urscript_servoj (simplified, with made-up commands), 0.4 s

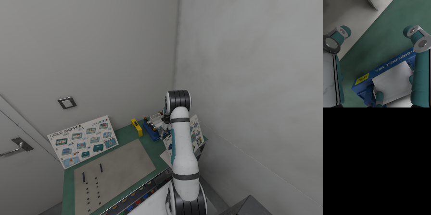R joints 29 42 99 -2 41 -28, 533 -268 109, -4 -1 -100, 100 1 -4, 150, tips 0 -82 147, 79 -26 147, 44 71 147, -43 71 146, -79 -26 147. Torso joints 745. Base. Camera 16 138 906, 67 -44 -60, -55 -83 0
servoj([0.5057, 0.7272, 1.7288, -0.0363, 0.7179, -0.4835])
rq_move(13)
set_thumb([0.000, -0.082, 0.147])
set_index([0.079, -0.026, 0.147])
set_middle([0.044, 0.071, 0.147])
set_ring([-0.043, 0.071, 0.146])
set_little([-0.079, -0.026, 0.147])
set_torso([0.745])
set_base([0.000, 0.000, 0.0000])

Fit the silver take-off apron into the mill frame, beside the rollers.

servoj([0.4801, 0.7618, 1.6574, -0.0920, 0.8232, -0.4219])
rq_move(0)
set_index([0.078, -0.026, 0.147])
set_middle([0.085, 0.078, 0.129])
set_ring([-0.085, 0.080, 0.126])
set_little([-0.078, -0.026, 0.147])
set_base([0.000, 0.000, 0.0001])
